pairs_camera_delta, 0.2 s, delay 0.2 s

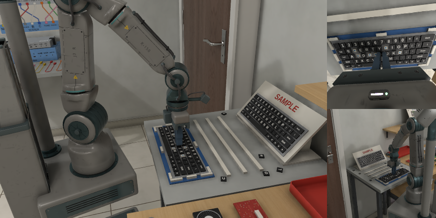R 50 104 892, 5 90 44, 18 42 -89, 5. Base. Camera 518, -5 -90 -44

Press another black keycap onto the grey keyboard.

position x=+0 y=+11 z=+5 grip=+2 | base forward=+0 left=+0 turn_left=+0.0
